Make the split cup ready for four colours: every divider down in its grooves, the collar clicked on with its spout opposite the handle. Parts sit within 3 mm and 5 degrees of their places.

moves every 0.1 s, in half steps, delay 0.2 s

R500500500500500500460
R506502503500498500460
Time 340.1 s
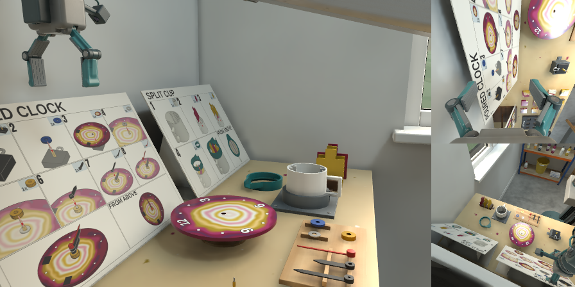C512 R438504389500600500592500462096e458454375

R513502510500496500460
R530506522500490500460
R550508534500484500460
R575514549500478500460
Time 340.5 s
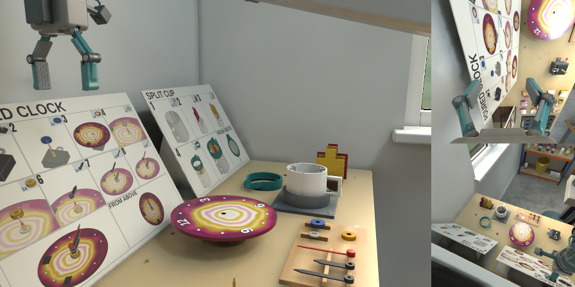C512 R439504389500600500593500462086e458454375

R593516563500472500466
R608520573500468500500
R614520577500464500500
R616522578500464500500
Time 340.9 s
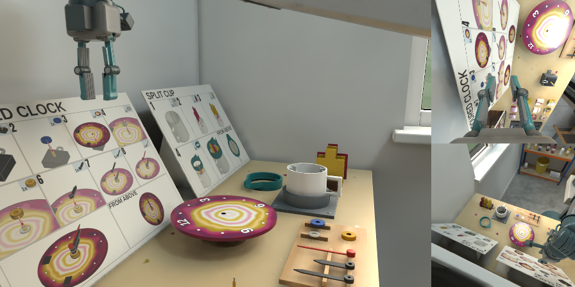C512 R451507398500600500597500475025e468456381

R616520578500464500500
R616520578500464500500
R618520578500464498500
R618520578500464498500
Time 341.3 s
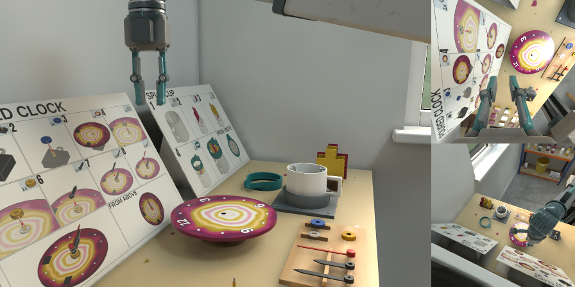C512 R471510411499600500600501496025e486460392

R618522580500464498500
R618522580500464500500
R618522580500464500500
R616520578502464500500
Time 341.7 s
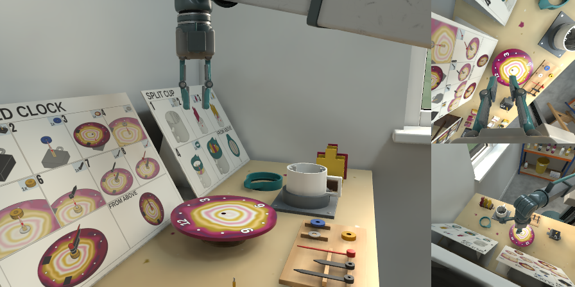C512 R490514424500600500599500517025e503463403

R616520578502464500500
R616520578502464500500
R618522578500464500500
R618522580500464498500
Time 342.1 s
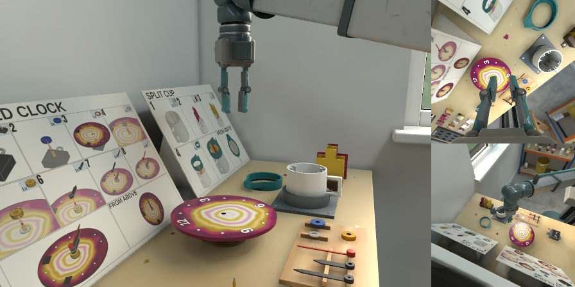C512 R510517437499600500593500537025e520466415

R618520580500464498500
R616520580500464498500
R616520578500464500500
R616522578500464500500
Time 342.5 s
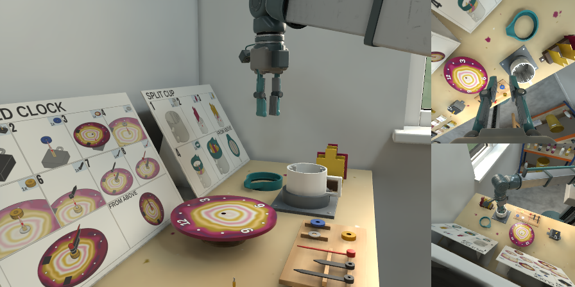C512 R529521450500600500583500555025e538469426

R618522578500464500500
R618520578502464500500
R618520578502464500500
R616520578502464498500
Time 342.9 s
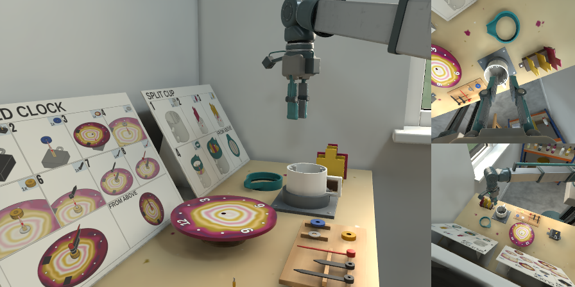C512 R548524463500600499570501571025e555472438

R616522580500466498500
R610522575500466498500
R605524570500468500500
R588524558500472500500
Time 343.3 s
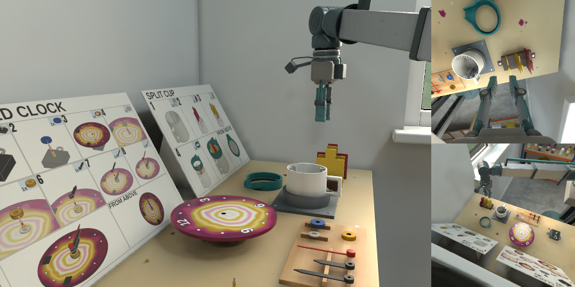C512 R568527476500600500554500584025e572475450

R571526546500478500500
R547524531
R526522517
R509516507
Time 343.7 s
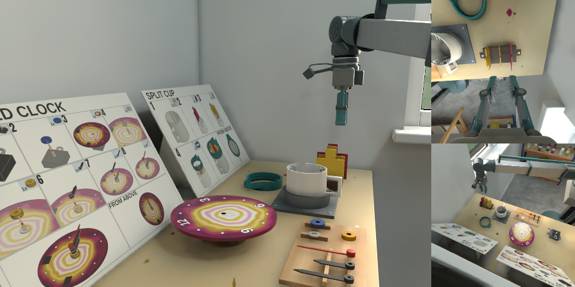C512 R582532485500600500540501592025e586478460

hold
R500504500500498500500
hold
R500500500
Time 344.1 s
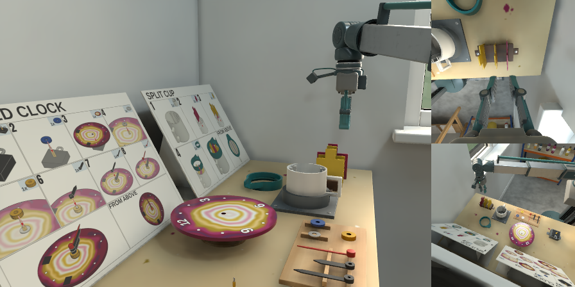C512 R584534487500600500539500592025e588481462

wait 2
R497506506
R491514511
R484530520
R477544528
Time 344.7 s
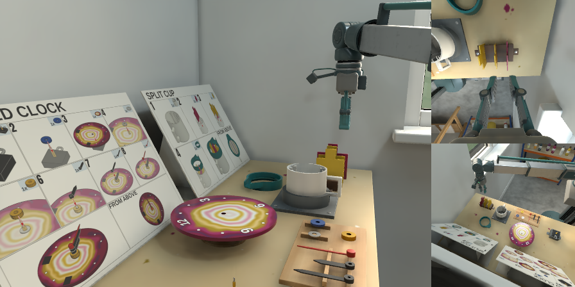C512 R584535487500600500538500592025e588481463

R475554529
R477558528
R484556518
R491550509
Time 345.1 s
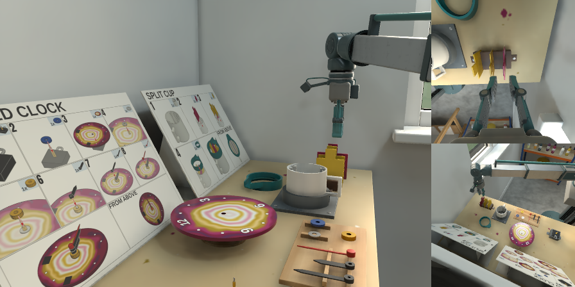C512 R581542491500600499538501592025e586487466

R498538502
R500528500
hold
hold
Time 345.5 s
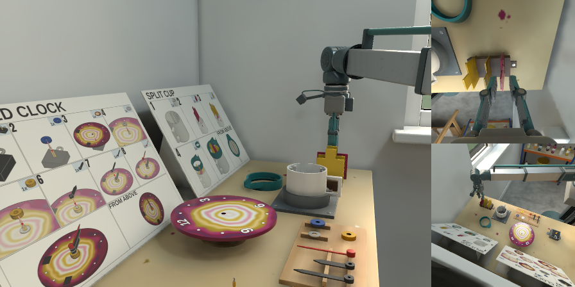C512 R579550493500600499538501592025e584494469

hold
R500500500500500500476
hold
hold
hold
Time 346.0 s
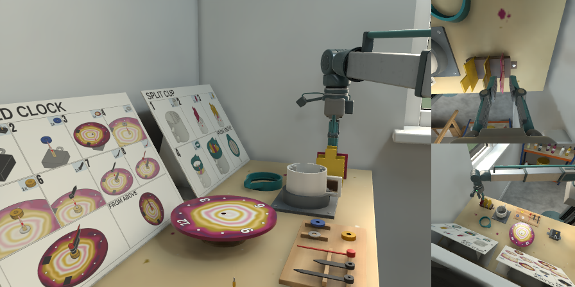C512 R579551493500600500538500592025e584496469

hold
hold
hold
hold
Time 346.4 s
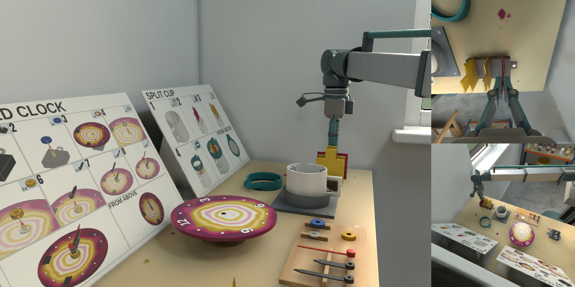C512 R579551493500600500538500592002e584496469

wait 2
R500490500
R500478500
R500454500
R500432500
R498404498
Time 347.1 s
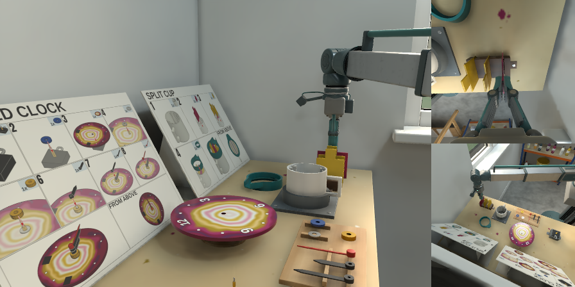C512 R579550493500600500538500592002e584495469

R497386494
R485382474
R469396452
R451430422
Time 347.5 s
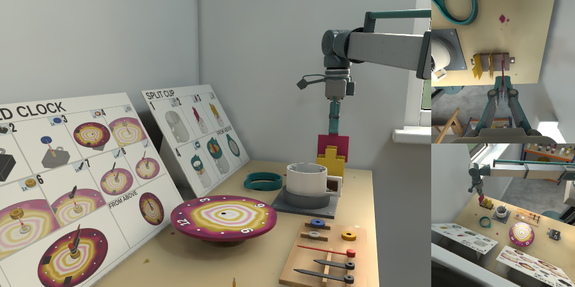C512 R579536493500600500538500592002e584482468

R437464402
R430492389
R425502385
R427506383500500500500
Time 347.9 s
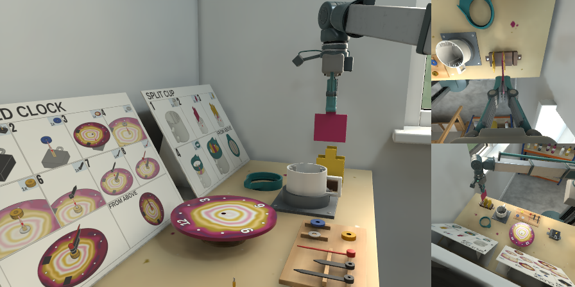C512 R572522482500600500538500592002e578470458

R427508383
R430512389
R437516400
R451524422
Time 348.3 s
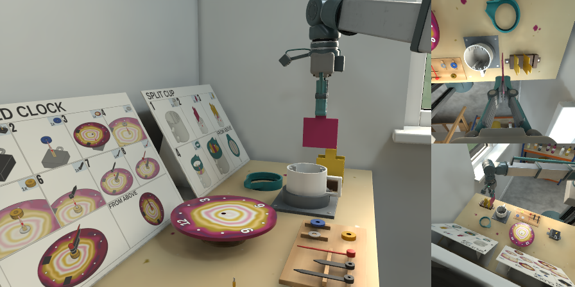C512 R560523463500600500538500592002e567471439

R466530446
R479528469
R491522487
R496512496
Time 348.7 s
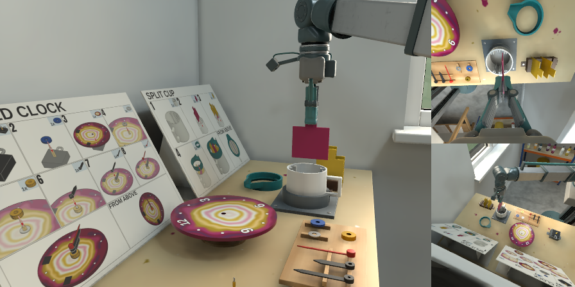C512 R552525450500600500538500592002e559475426

hold
hold
hold
R500506500
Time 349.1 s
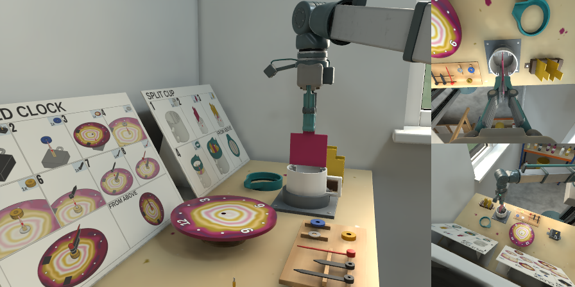C512 R550529447500600500538500592002e558477424

R498512502
R498518502
R498524500
R500534500
R500546500
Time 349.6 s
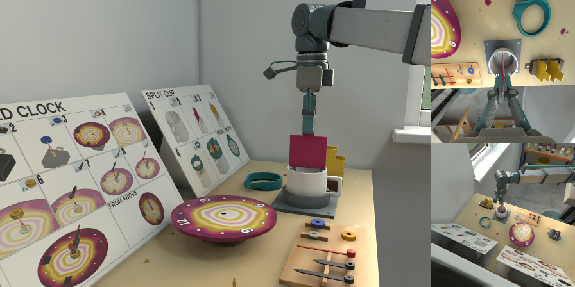C512 R550531447500600500538500592002e558478424

R500560500
R500568500
R500570500
R500562500
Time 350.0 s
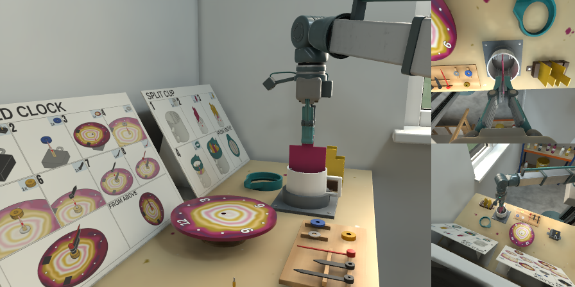C512 R549536447500600500538500592002e558484424

R500546500
R500530500500500500510
R500514500500500500504
hold
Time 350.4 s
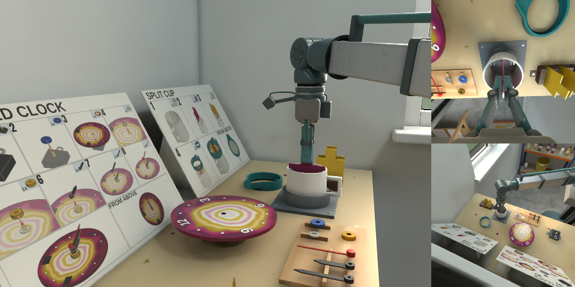C512 R549548447500600500538500592002e558494424

R500504500
hold
hold
hold
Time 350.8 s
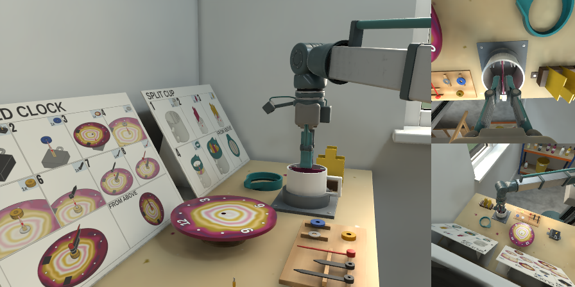C512 R549550447500600500538500592010e558495424

hold
R500492500
R500480500
R500456500
R506438505500500500514
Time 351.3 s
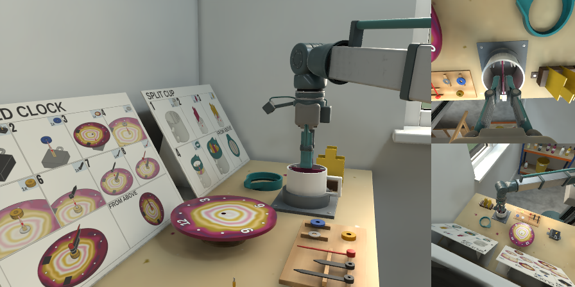C512 R550550447500600500538500592010e558495424

R527434527
R554448554
R578474579
R588496593
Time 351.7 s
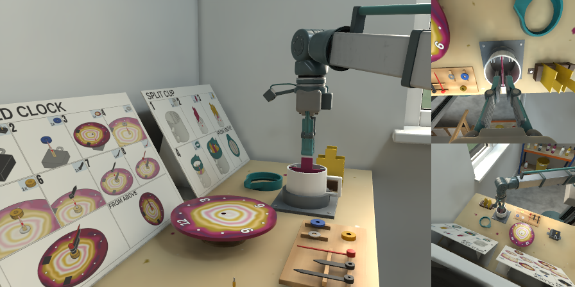C512 R550541448500600500538500592010e559488425

R586510590
R581514586
R569512570
R554508554
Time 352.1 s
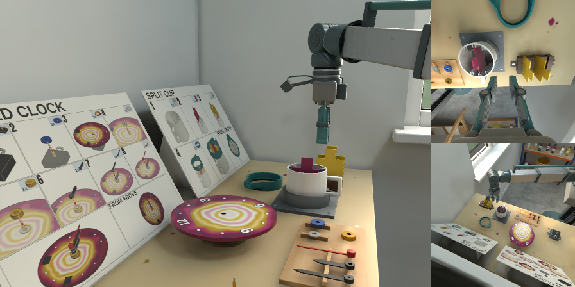C512 R564539462500600500538500592024e571485438

R536506536
R522504523
hold
hold
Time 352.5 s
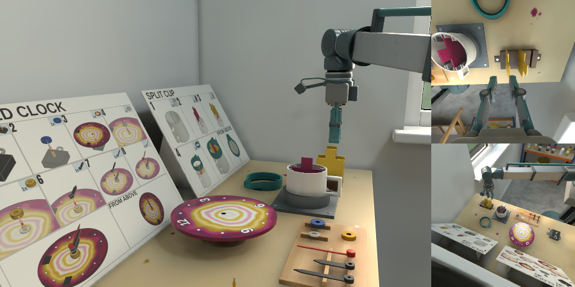C512 R574540472500600500538501592024e579487448

hold
R500500500
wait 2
R494506501
R489512505
R483526508
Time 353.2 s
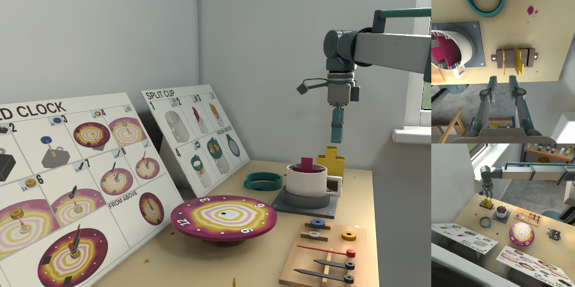C512 R575541473500600500538500592024e580487449

R481538508
R485546506
R492544503
R498534502
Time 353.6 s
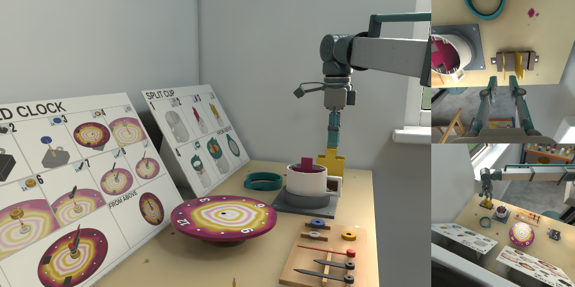C512 R573544474500600500538500592024e578490450

R500524500
hold
hold
hold
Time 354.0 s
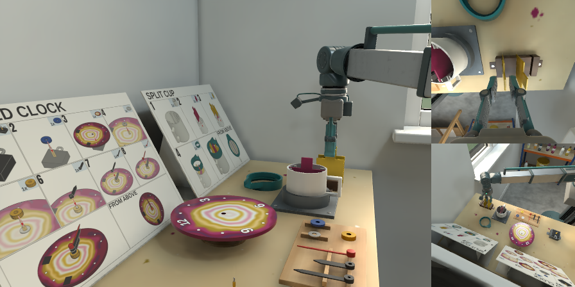C512 R572550475500600500538500592024e577496451

R500500500500500500476
hold
hold
hold
hold
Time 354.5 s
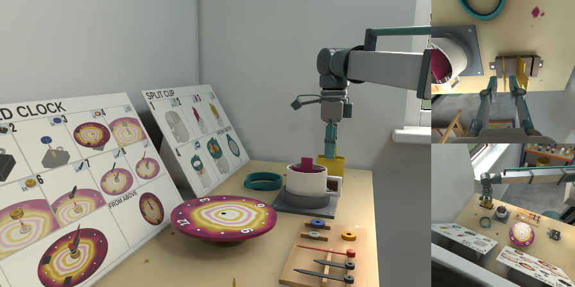C512 R572551475500600500538500592024e577496451

hold
hold
hold
R500492500
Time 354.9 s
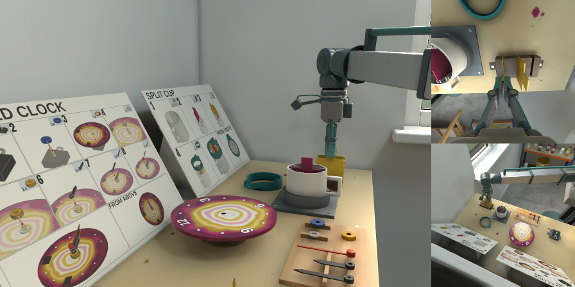C512 R572551475500600500538500592002e577496451

R500478500
R500456500
R500432500
R498406496
R493388489
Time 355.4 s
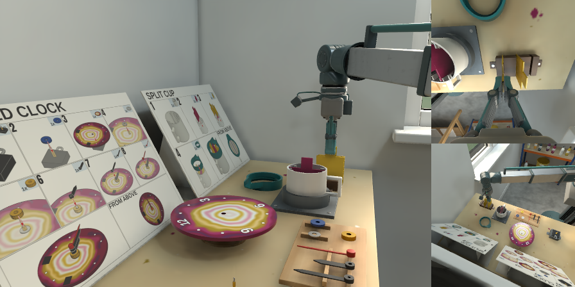C512 R572548475500600500538500592002e577494451

R477386469
R460396447
R441424421
R430450404
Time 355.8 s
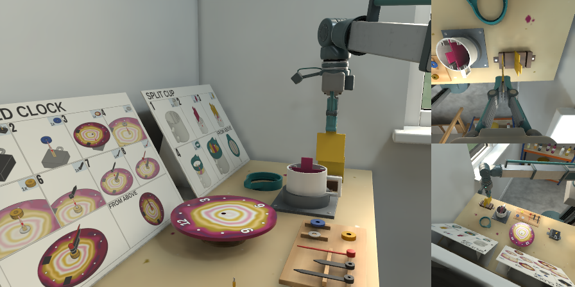C512 R571531473500600500538500592002e576479449

R423474395
R422488392
R427506401
R437522414
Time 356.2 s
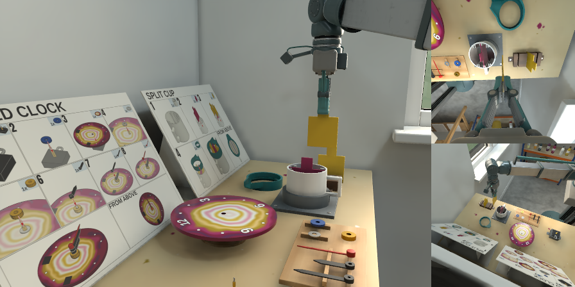C512 R560521459500600500538500592002e567470435

R456540441
R474548465
R488540485
R496528496
